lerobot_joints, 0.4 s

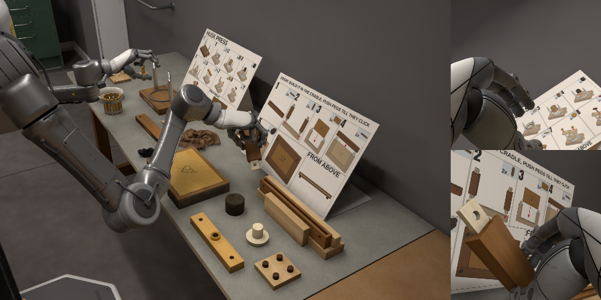R joints 23 26 -35 108 -19 -89 78, 666 -248 145, 37 -7 -93, 75 -57 34, 33, tips 14 26 134, 25 74 135, 7 75 135, -11 46 60. L joints -7 37 -20 119 -53 -22 82, 570 266 216, 83 -12 -55, -54 8 -84, 39, tips 14 -23 134, 26 -78 135, 6 -79 135, -11 -43 71. Torso joints 829. Base. Camera 60 -1129 791, 43 73 -53, 86 -51 0
{"right_j1.pos": 23.1, "right_j2.pos": 25.5, "right_j3.pos": -34.7, "right_j4.pos": 107.6, "right_j5.pos": -19.3, "right_j6.pos": -88.6, "right_j7.pos": 78.2, "right_grip.pos": 32, "right_thumb_x.pos": 14.5, "right_thumb_y.pos": 25.5, "right_thumb_z.pos": 133.8, "right_index_x.pos": 25.3, "right_index_y.pos": 73.5, "right_index_z.pos": 135.1, "right_middle_x.pos": 6.7, "right_middle_y.pos": 75.4, "right_middle_z.pos": 135.0, "right_ring_x.pos": -10.9, "right_ring_y.pos": 46.4, "right_ring_z.pos": 59.8, "left_j1.pos": -7.2, "left_j2.pos": 36.5, "left_j3.pos": -20.1, "left_j4.pos": 119.3, "left_j5.pos": -53.0, "left_j6.pos": -21.9, "left_j7.pos": 82.2, "left_grip.pos": 38, "left_thumb_x.pos": 14.1, "left_thumb_y.pos": -23.0, "left_thumb_z.pos": 133.8, "left_index_x.pos": 25.9, "left_index_y.pos": -78.3, "left_index_z.pos": 134.9, "left_middle_x.pos": 6.5, "left_middle_y.pos": -78.5, "left_middle_z.pos": 135.1, "left_ring_x.pos": -10.8, "left_ring_y.pos": -43.3, "left_ring_z.pos": 71.1, "t1.pos": 829.5, "forward.pos": 0.0, "left.pos": 0.0, "turn_left.pos": 0.0}

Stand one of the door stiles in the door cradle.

{"right_j1.pos": 16.6, "right_j2.pos": 21.6, "right_j3.pos": -26.5, "right_j4.pos": 109.5, "right_j5.pos": -29.2, "right_j6.pos": -84.6, "right_j7.pos": 98.3, "right_grip.pos": 17, "right_thumb_x.pos": 18.0, "right_thumb_y.pos": 63.9, "right_thumb_z.pos": 119.3, "right_index_x.pos": 23.6, "right_index_y.pos": 55.3, "right_index_z.pos": 129.6, "right_middle_x.pos": 6.4, "right_middle_y.pos": 56.1, "right_middle_z.pos": 127.5, "right_ring_x.pos": -10.9, "right_ring_y.pos": 46.7, "right_ring_z.pos": 59.7, "left_j1.pos": -7.2, "left_j2.pos": 36.4, "left_j3.pos": -20.0, "left_j4.pos": 119.2, "left_j5.pos": -53.2, "left_j6.pos": -21.7, "left_j7.pos": 82.2, "left_grip.pos": 38, "left_thumb_x.pos": 14.2, "left_thumb_y.pos": -22.6, "left_thumb_z.pos": 133.9, "left_index_x.pos": 25.9, "left_index_y.pos": -78.5, "left_index_z.pos": 135.0, "left_middle_x.pos": 6.5, "left_middle_y.pos": -78.7, "left_middle_z.pos": 135.2, "left_ring_x.pos": -10.6, "left_ring_y.pos": -42.8, "left_ring_z.pos": 71.0, "t1.pos": 830.2, "forward.pos": 0.1, "left.pos": 0.2, "turn_left.pos": 0.0}
